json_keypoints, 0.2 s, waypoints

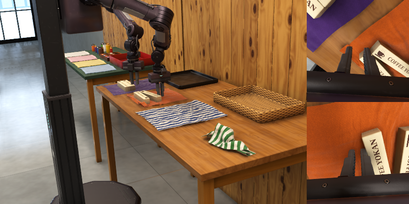R 418 -59 29, 0 0 -100, -100 5 0, 10. L 337 97 75, 0 0 -100, 67 -74 0, 21. Base. Camera -367 -1773 588, 38 87 -30, 91 -41 -6
{"right": {"points": [417.4, -58.8, 149.0, 432.7, -60.0, 29.0, 402.9, -58.6, 28.9]}, "left": {"points": [336.8, 96.9, 195.5, 350.4, 81.8, 75.5, 323.0, 111.8, 75.5]}, "base": [0.0, 0.0, 0.000]}

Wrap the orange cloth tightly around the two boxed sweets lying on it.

{"right": {"points": [406.2, -58.7, 148.2, 421.4, -59.8, 28.2, 391.5, -58.4, 28.2]}, "left": {"points": [329.1, 97.1, 194.3, 340.5, 80.4, 74.3, 317.2, 113.7, 74.3]}, "base": [-0.1, 0.1, 0.000]}
